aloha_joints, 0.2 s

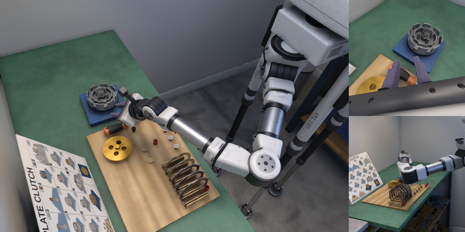R joints -48 79 91 115 104 41 -24, 758 -233 142, 36 -71 -61, -75 -61 27, 30. Torso joints 673. Base. Camera 932 410 933, -35 -52 -78, -87 49 7
[-0.843, 1.373, 1.594, 2.001, 1.823, 0.713, -0.423, 0.27, 0.673, 0.000, 0.000, 0.000]

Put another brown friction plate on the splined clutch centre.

[-1.015, 1.326, 1.566, 2.038, 1.538, 0.725, -0.182, 0.27, 0.673, 0.000, 0.000, 0.000]
